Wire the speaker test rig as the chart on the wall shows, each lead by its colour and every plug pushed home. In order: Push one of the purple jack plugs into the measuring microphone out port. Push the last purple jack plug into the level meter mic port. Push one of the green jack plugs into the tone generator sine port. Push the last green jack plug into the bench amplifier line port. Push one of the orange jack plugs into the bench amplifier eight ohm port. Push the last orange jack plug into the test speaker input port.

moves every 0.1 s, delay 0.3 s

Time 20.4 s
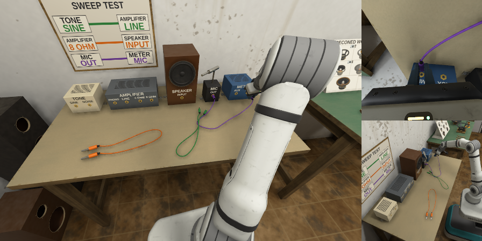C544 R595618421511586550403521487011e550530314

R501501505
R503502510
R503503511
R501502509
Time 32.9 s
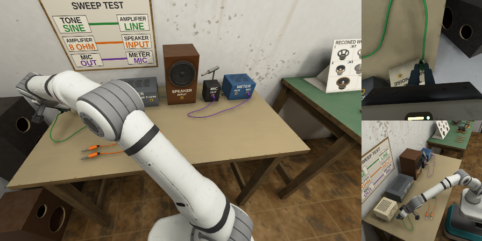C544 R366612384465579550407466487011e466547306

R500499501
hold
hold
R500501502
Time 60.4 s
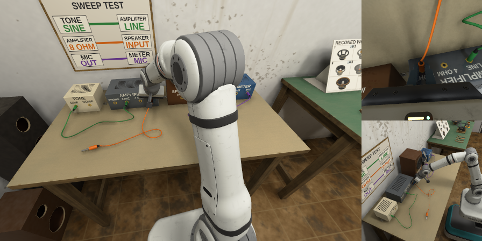C544 R460619411481585549402486487013e509527308

R500499499
hold
hold
hold
R500499500
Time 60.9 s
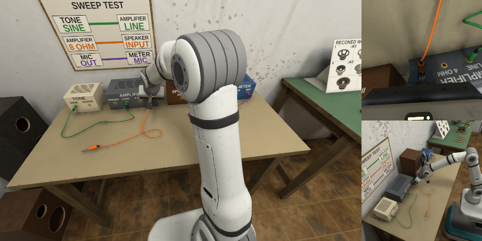C544 R460619411481585550402486487013e509526307

hold
hold
hold
R500500500500500500520
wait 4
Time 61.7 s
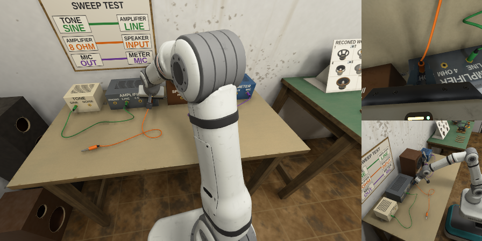C544 R460619411481585549402486487014e509526307

hold
R500497497500499500500
R500488489500496500500
R497480478501491500500
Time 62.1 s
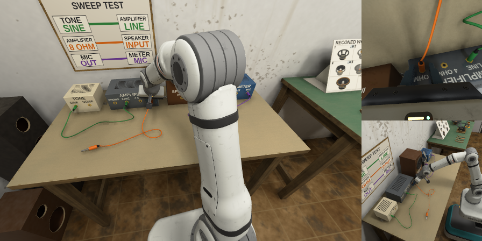C544 R460619411481585550402486487033e509526307

R485479466502481499500
R474484458502472498500
R468491457502467498500
R467496460502466499500
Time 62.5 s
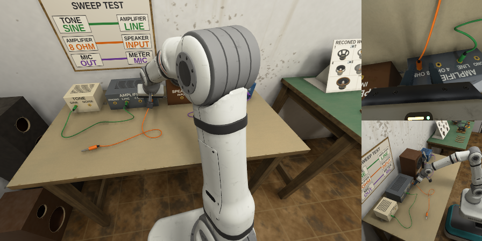C544 R459613405477584548404487477033e511524303

R468499464502466499500
R470500465502465500500
R471500465503465500500
R471500465503465501500
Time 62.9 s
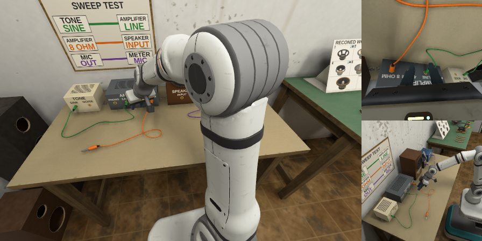C544 R445610387459584536425491435033e514521294

R471500465503465501500
R472500465502465501500
R472500462502466501500
R471502461502466502500
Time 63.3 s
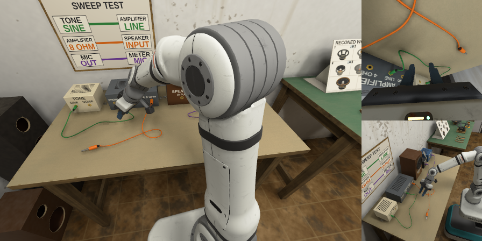C544 R433610372446583515466495406033e513521293

R469508458502467502500
R468513459502471502500
R475515467501480502500
R484513479500490501500
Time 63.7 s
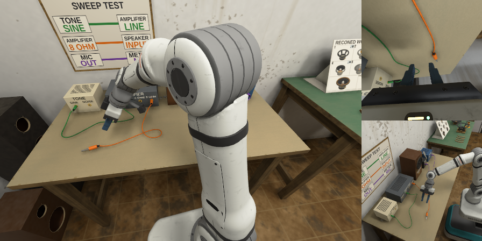C544 R421611355443582489516498401033e509522295

R493507491500496501500
hold
hold
hold
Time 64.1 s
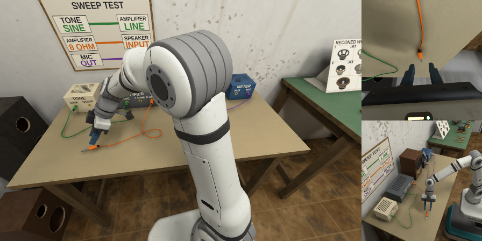C544 R411616343447581476541500409033e502525298

R500500500
hold
hold
R501500500
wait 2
R500501500
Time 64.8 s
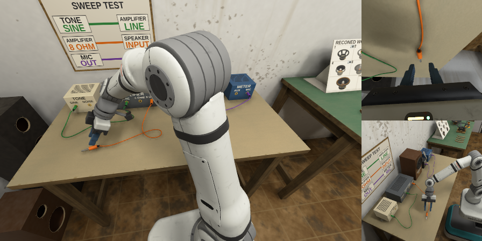C544 R411617343446581476541500409033e501525298

R498507501
R496514502
R494520502499500499500
R494521500
R494519499
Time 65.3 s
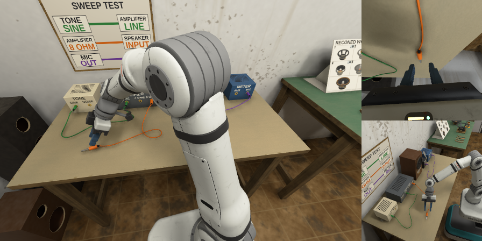C544 R411618343446581476541500409033e501525299

R496514498
R498507499
hold
hold
